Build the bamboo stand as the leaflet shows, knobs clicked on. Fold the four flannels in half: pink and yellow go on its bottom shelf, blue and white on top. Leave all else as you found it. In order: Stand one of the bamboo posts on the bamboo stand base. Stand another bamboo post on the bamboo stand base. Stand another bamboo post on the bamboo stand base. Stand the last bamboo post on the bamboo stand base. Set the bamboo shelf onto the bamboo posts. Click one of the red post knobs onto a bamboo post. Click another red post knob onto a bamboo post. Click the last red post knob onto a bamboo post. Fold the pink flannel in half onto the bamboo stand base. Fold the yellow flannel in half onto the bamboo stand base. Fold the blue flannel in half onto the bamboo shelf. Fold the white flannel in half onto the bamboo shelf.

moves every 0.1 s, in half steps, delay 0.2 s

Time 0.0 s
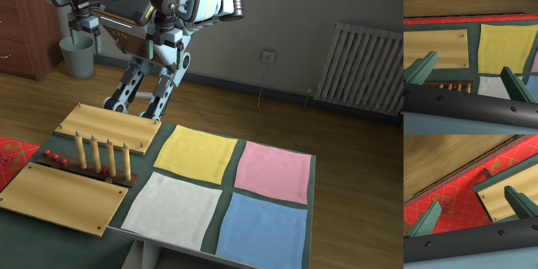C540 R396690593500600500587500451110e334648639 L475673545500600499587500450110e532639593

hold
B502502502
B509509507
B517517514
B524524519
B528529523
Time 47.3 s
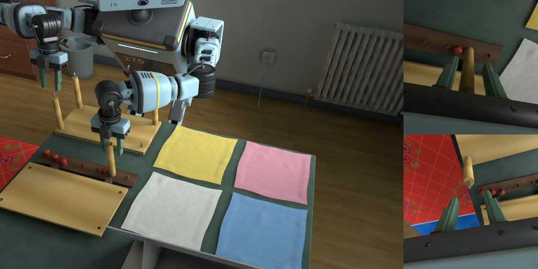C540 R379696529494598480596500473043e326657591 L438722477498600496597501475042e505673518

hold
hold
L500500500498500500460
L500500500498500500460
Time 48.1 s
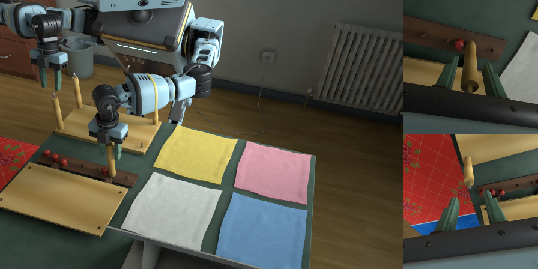C540 R379696529494598480596500473043e326657591 L437723476498600495597501475042e504672518

L500502500500500500470
hold
hold
hold
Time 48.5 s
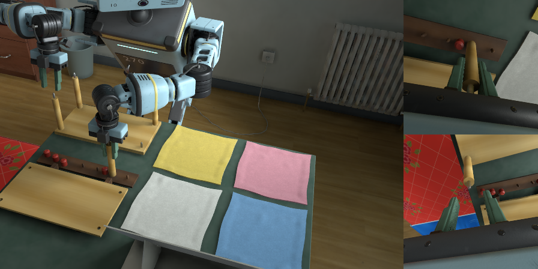C540 R379696529494598480596500473043e326657591 L437723476497600495597501475021e504672518

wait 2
L500496500
L500488500
L500474500
L502464500
L503458505
L508460512
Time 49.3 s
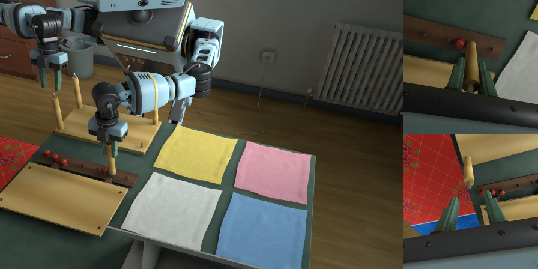C540 R379696529494598480596500473043e326657591 L437719476498600495597501475021e504670518

L519472528
L529484547e553486499
L540492562e567488502
L546498573e571494503
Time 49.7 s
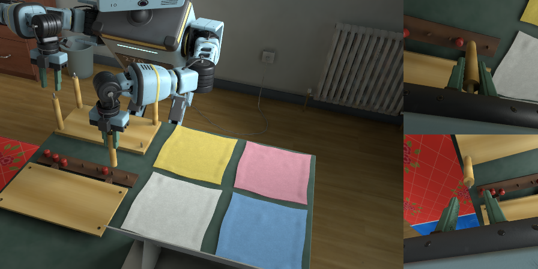C540 R379696529494598480596500473043e325657591 L440712480498600495597501474021e511667518

L547504577502498500500e569502504
L548502575e564500507
L546502573e559498510
L541500566e551498511
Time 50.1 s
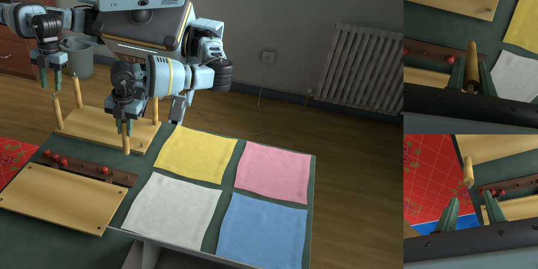C540 R379696529494598480596500473043e325657591 L451712498497600494597501475021e526666520

L531502549e535496509
L518500530e517496506
L507502514
hold
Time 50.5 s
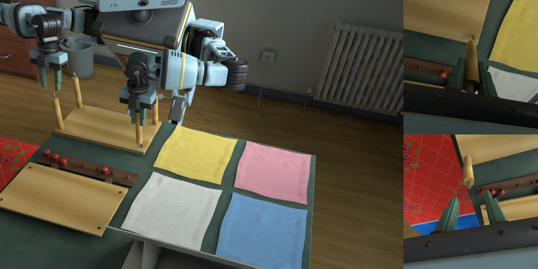C540 R379696529494598480596500473043e325658591 L457712509497600494597501475021e534666522

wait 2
L500500500
L500502500
L500506500500498500500
L500508500
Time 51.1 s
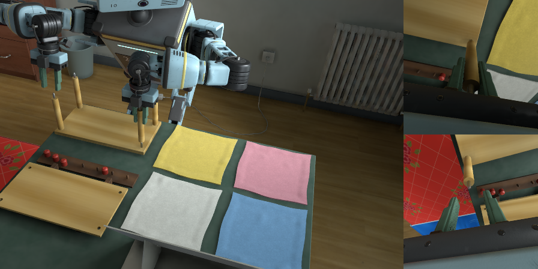C540 R379696529494598480596500473043e326657591 L457712509497600495597501475021e535666522

L500510500
L500510500
L500510500
L500510500
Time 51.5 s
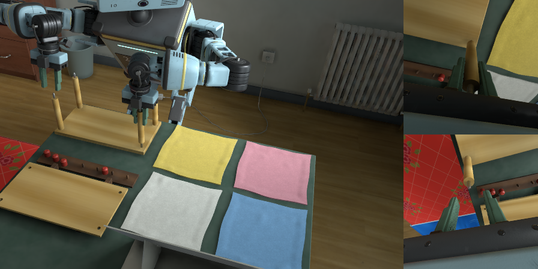C540 R379696529494598480596500473043e326657591 L457714509497600495597501476021e535667521

L500510500
L500510500
L500510500
L500510500
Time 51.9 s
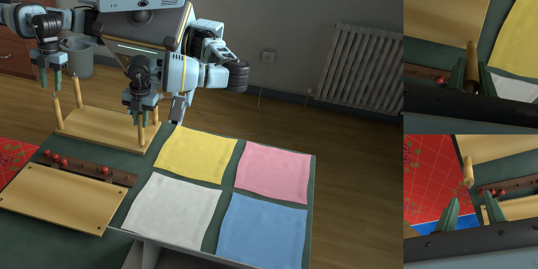C540 R379696529494598480596500473043e326657591 L457716509497600495597501476021e535668521

L500510500
L500510500
L500510500
L500510500
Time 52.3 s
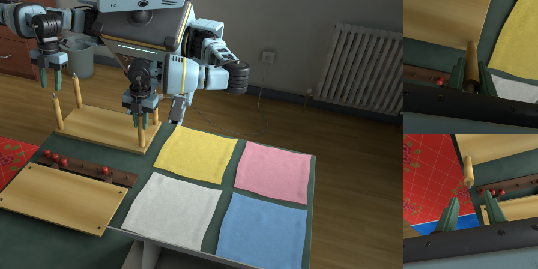C540 R379696529494598480596500473043e326657591 L457718509497600495597501476021e535669521

L500510500
L500510500
L500510500
hold
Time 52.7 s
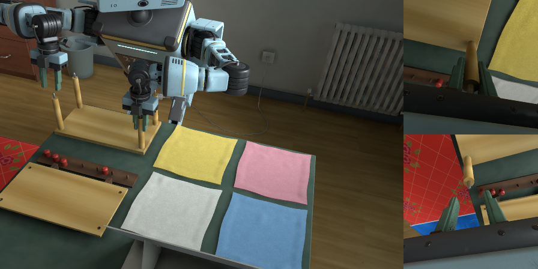C540 R379696529494598480596500473043e326657591 L457720509497600495597501476021e535670521

hold
L500506500
L500504500502500500521
L500502500
L500500500500500500500
hold
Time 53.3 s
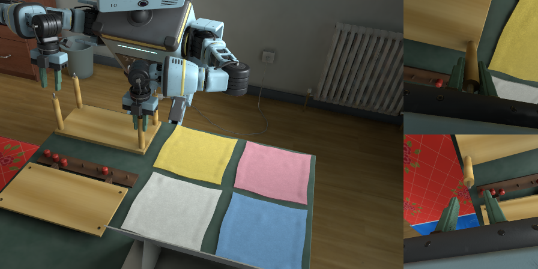C540 R379696529494598480596500473043e325657591 L457720509497600495597501476033e535670521

hold
L500500500
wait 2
L500488500
L500474500
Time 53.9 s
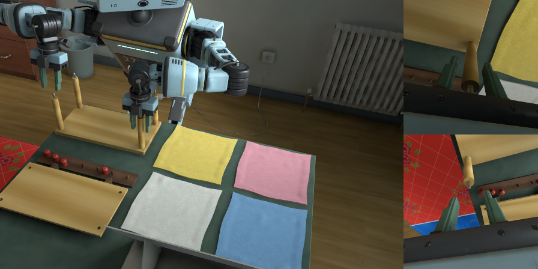C540 R379696529494598480596500473043e326657591 L457720509497600495597501476042e535670521

L500450500
L500430500e492460507
L498420500
L498424500
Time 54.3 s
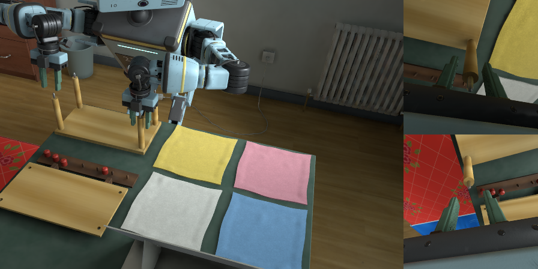C540 R379696529494598480596500473043e326657591 L457710509497600495597501476042e534665522

L500442500
L500462498
L500484498
L500496500
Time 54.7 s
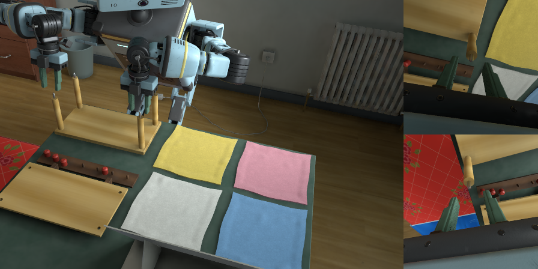C540 R379696529494598480596500473043e325657591 L457698509497600495597502476042e533659523

hold
hold
R497504493500496502500 L499504494498502498500
R495508485501490504497 L499508485496508497497
R491514474501484506500 L498514471495516497500
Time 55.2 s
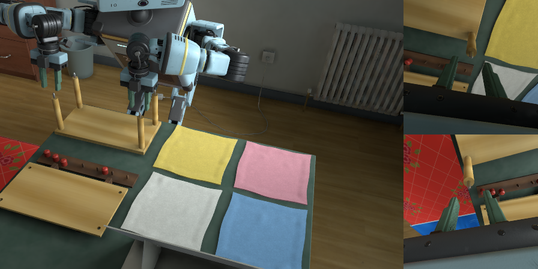C540 R379696529494598480597500474043e326657591 L457696509497600495597501476042e532659523

R487520465498478508500 L498520459493524494500
R484524458498474510500e507508485 L498524453493528494500
R485524456498472512497e510506484 L496524450491530494497
R485524454498472512500e512508480 L498524449491530494500
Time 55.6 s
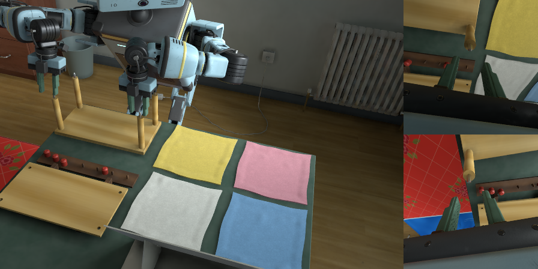C540 R377700523492597479599505487040e327659588 L457700502500600491593497463039e530661522

R485526454500470512500 L498524449491530494500
R483524454500470512500 L497524448491530494500
R483524454498472512496 L497524448489530494497e487508495
R483524454498472512500 L497522448489530494500e492502498
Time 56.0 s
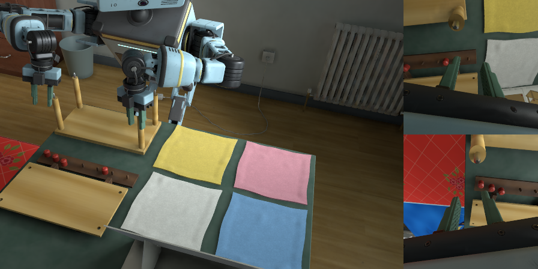C540 R373705513488596476599514509037e330662583 L457705491502599485582490443036e528664520

R485524454498470512500 L497522448491530494500
R485524454498470510500 L497524448491530494500
R483524454498472510497 L497524448491530494496
R485524454498472512500 L495524448491530494500
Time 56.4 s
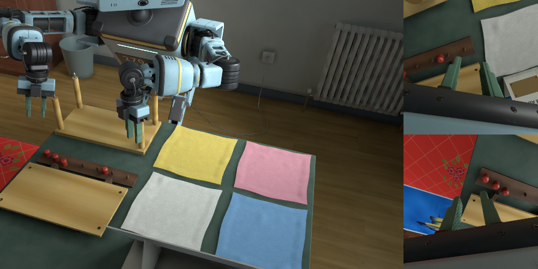C540 R370710502486595472592523531033e332665580 L456710479503597477566481427033e525666519

R485524454498472512500 L495522448489532496500
R485524454498472512500e514510482 L496524450489532496500
R485526454498470512496e515508485 L496524450491530494496
R485524454498470512500 L495522448491530494500
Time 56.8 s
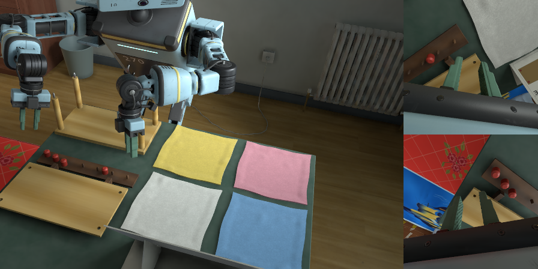C540 R367716492485593468582530549030e335668576 L455716468501595470546473416029e523670519

R485524454498472512500 L494522450491530494500
R485524454498472512500 L496524450489530494500
R486524452498470512497 L495524448489530494497
R485524454498470512500 L495524448491530494500
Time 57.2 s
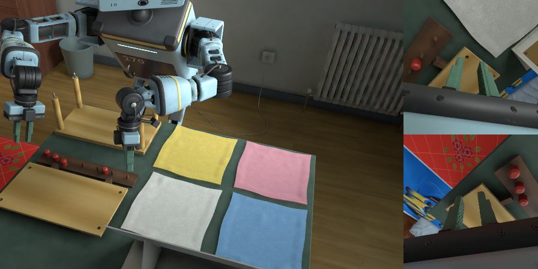C540 R364721482484591463566538565026e339671572 L455721457498593464525466409025e520673518

R485524454498472512500 L494522450491530494500e484512499
R485524454498472512500 L496522450491530494500e480508498
R485524454498472512496 L494522450489530494496
R487522456498472510500 L494520452491528494500
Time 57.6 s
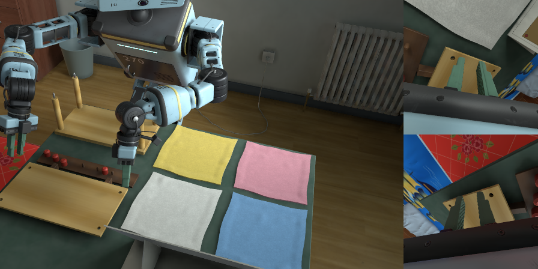C540 R361726472485590458546544577023e344676567 L454726446493591459502459409022e516676517

R488520461498474510500 L494520458491526496500
R490516471498482508500 L496514469493520496500
R496510481499488504500 L498508479496512497500
R498502491500494502500 L498502491498506500500
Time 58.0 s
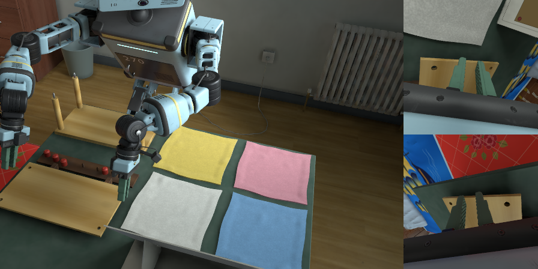C540 R358731463487588454527547584019e350680563 L453731436488588455482453413018e511680517

R498500498 L498502498
hold
R500500500
R500502500
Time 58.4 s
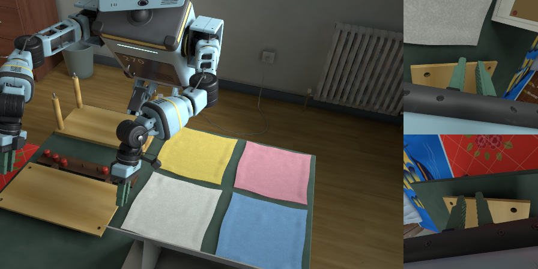C540 R357732461487588454523548585019e352681562 L452732434487588454478453415018e510681517

R500506498 L500506498
R499514494498500500497 L499514496500500502497
R500522490498500498500 L493524492
R500528490 L492530490502500502500
R500530488498500498500 L492532490502500502500
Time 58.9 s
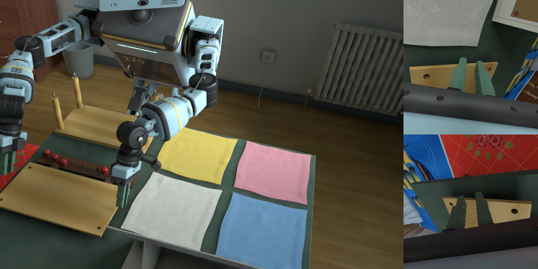C540 R357734460487587453523548584016e353683562 L452734433487588454478452415015e509682517

R500530490 L496530491
R502524492 L495524495500500502500
R503520495 L495520495
R501514496 L496514497
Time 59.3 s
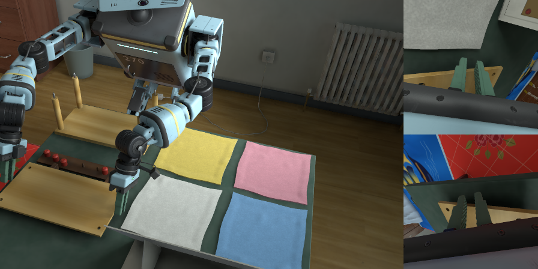C540 R357740458489587453524548584016e357687560 L451740431485588455479453414015e505687517

R501512496 L496512499
hold
hold
hold
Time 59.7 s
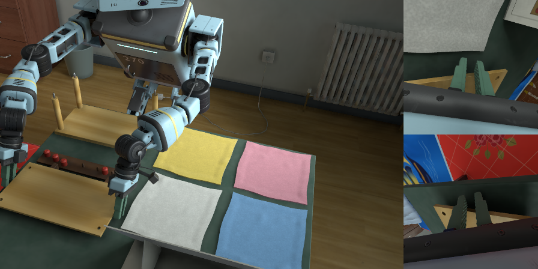C540 R358743457489587453524549584016e358688559 L450743431485588455479453414015e503688517

R500500500
R506500499 L496500501
R511500496 L489500502
R513500495 L485500503
R517500495498500498500 L482500507
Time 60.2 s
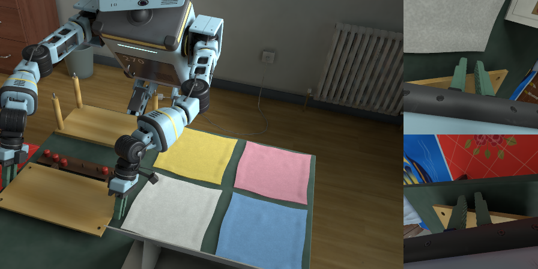C540 R358743457488587453524549584016e359688559 L450743431485588455479453414015e503688517

R521500496 L480500508
R524500495 L478500508
L476500507
hold
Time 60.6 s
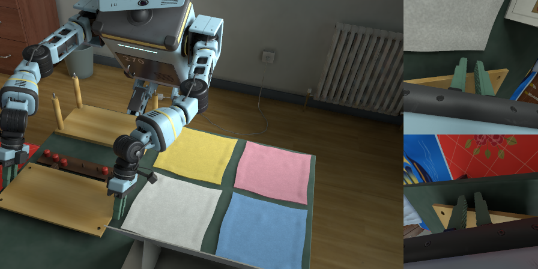C540 R358743456488587453524549584015e359688559 L450743431486588455479453414015e502688518

R526500493 L476500509
hold
hold
hold
